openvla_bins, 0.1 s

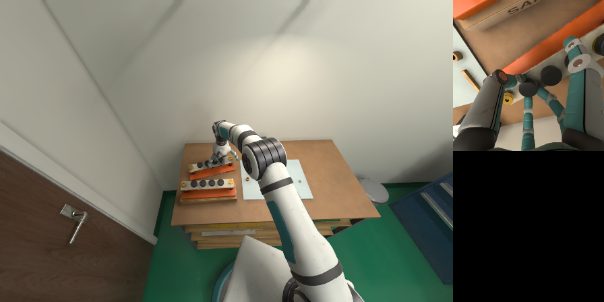R -28 50 995, 0 65 76, -32 -72 62, 32, tips 0 -23 147, 89 -29 145, 14 19 147, -15 20 146, -89 -29 145. Base. Camera 1738, 0 -65 -76

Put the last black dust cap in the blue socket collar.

128 128 128 128 128 128 55 128 127 128 129 128 128 129 129 128 127 129 128 128 128 128 128 128 128
